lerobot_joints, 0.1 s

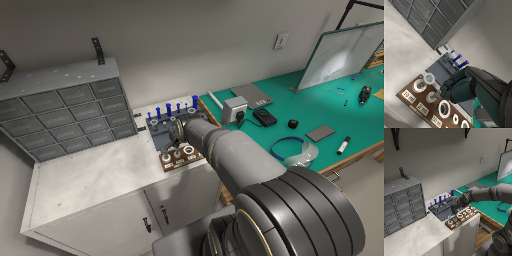R joints 11 -15 10 137 8 21 -6, 412 11 86, 0 0 -100, 100 -1 0, 0, tips 13 35 104, 20 44 105, 5 44 105. Torso joints 537. Base. Head -24 46. Camera 13 126 602, 63 -28 -72, -41 -91 0
{"j1.pos": 11.4, "j2.pos": -15.2, "j3.pos": 10.1, "j4.pos": 137.4, "j5.pos": 7.6, "j6.pos": 20.6, "j7.pos": -6.3, "grip.pos": 0, "thumb_x.pos": 12.8, "thumb_y.pos": 34.8, "thumb_z.pos": 103.7, "index_x.pos": 20.1, "index_y.pos": 44.3, "index_z.pos": 105.3, "middle_x.pos": 5.3, "middle_y.pos": 44.2, "middle_z.pos": 104.6, "t1.pos": 536.6, "forward.pos": 0.0, "left.pos": 0.0, "turn_left.pos": 0.0, "pan.pos": -24.1, "tilt.pos": 46.0}

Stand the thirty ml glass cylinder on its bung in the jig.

{"j1.pos": 11.4, "j2.pos": -15.5, "j3.pos": 10.2, "j4.pos": 136.8, "j5.pos": 7.4, "j6.pos": 21.5, "j7.pos": -6.2, "grip.pos": 8, "thumb_x.pos": 12.8, "thumb_y.pos": 29.5, "thumb_z.pos": 104.8, "index_x.pos": 20.6, "index_y.pos": 49.6, "index_z.pos": 105.8, "middle_x.pos": 5.4, "middle_y.pos": 49.0, "middle_z.pos": 105.7, "t1.pos": 536.9, "forward.pos": 0.0, "left.pos": 0.0, "turn_left.pos": 0.0, "pan.pos": -24.0, "tilt.pos": 46.0}
